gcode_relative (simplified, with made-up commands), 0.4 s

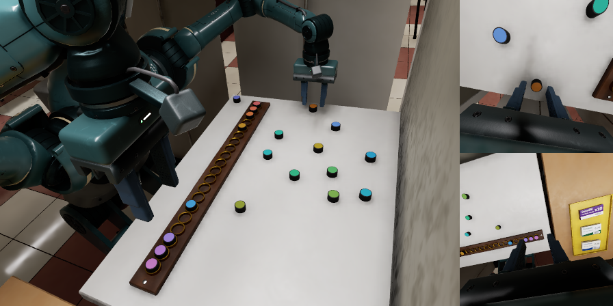R 400 -311 280, 0 0 -100, 0 -100 0, 44. L 450 323 33, 0 0 -100, -100 0 0, 40. Base. Camera 607 -492 532, -38 67 -63, 91 40 -12

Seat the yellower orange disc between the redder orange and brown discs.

T2 G91 G1 X0.1 Y0.2 Z-9.8 A0.0 B0.0 C0.0 S32.3
